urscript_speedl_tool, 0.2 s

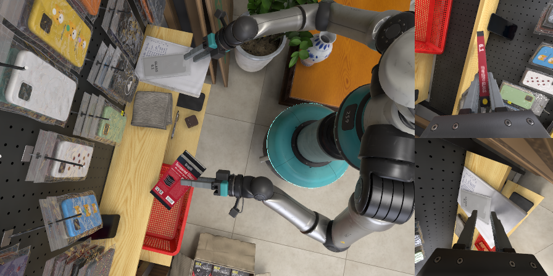R -61 957 390, -70 71 -8, 70 71 8, 31. L -72 913 -21, -95 28 9, -30 -90 -32, 16. Camera 1002, -1 99 12, 100 1 0

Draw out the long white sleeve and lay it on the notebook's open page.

speedl(in_tool([-0.002, 0.021, -0.053, 0.00, 0.00, 0.00]), a=5) # right
rq_move(158) # right
speedl(in_tool([0.000, 0.000, 0.000, 0.00, 0.00, 0.00]), a=5) # left
rq_move(254) # left
